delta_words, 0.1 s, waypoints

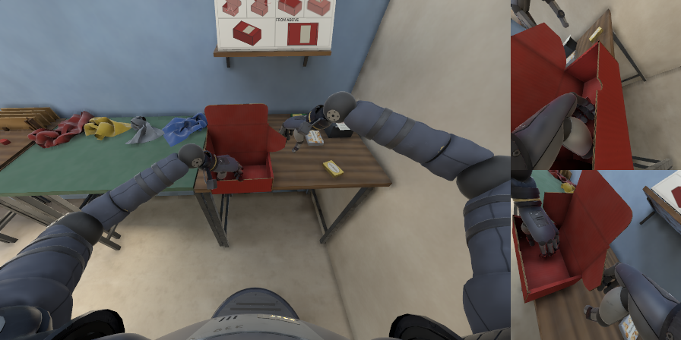R 120 400 473, -3 100 6, -65 -7 75, 37, tips 15 21 124, 21 73 125, 4 73 125, -12 73 122, -28 76 109. L -100 539 426, -6 99 14, -87 2 -49, 40, tips 14 -20 124, 21 -74 125, 4 -76 125, -13 -77 121, -28 -79 109. Base. Head 1 49. Camera 1426, 0 75 66, 100 0 0

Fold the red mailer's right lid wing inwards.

R left 30 down 8 near 25 tipaway 9 cw 12 tipleft 7 close 1t500500500i500499500m500499500r500500500l500500500 L left 4 down 16 tipnear 1 ccw 1 open 4t501503501i500498501m500500500r500500500l500500500 B500500500 E499500
